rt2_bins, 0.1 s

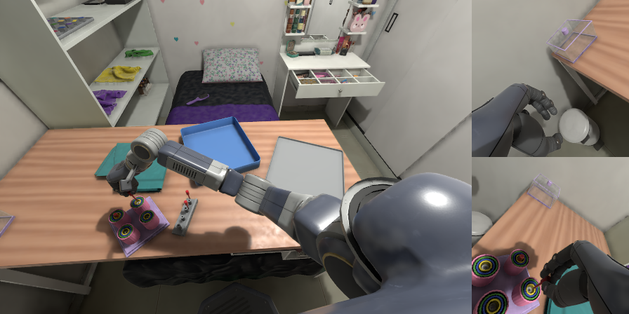R 535 137 140, -1 9 -100, 50 86 7, 0, tips 15 39 123, 25 56 126, 6 49 124, -11 43 56, -22 42 51. L 342 495 166, 0 0 -100, -61 -80 0, 29, tips 14 -25 124, 24 -69 125, 6 -69 125, -10 -40 66, -21 -39 60. Base. Head -26 49. Camera 103 -33 665, 59 -29 -75, -44 -90 0

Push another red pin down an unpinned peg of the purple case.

0 128 128 128 128 128 128 255 128 128 128 128 128 128 128 128 128 128 128 128 128 128 128 128 128 128 128 128 128 178 128 128 128 128 128 128 128 128 128 128 128 128 128 128 128 128 128 128 128 128
